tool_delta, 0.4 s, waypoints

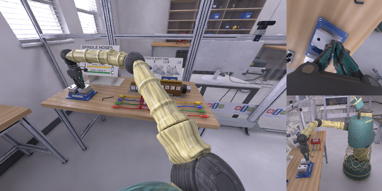R -501 366 680, 0 100 -1, 7 -1 -100, 6. Base. Head -42 34. Camera 480, 0 56 83, 100 0 0

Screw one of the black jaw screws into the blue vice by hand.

R500500500500500595494 B500500500
